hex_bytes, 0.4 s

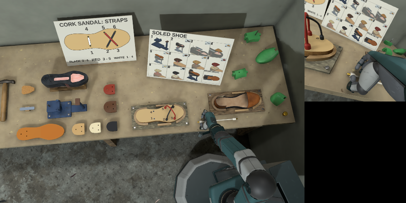R 269 1472 317, -32 95 6, 18 0 98, 13, tips 18 28 106, 18 67 108, 6 44 75. Base. Camera 1482, 0 96 28, 100 0 0

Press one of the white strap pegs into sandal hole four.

7D67F78A18047FF7E7DE7800800800800800800800800800800800800
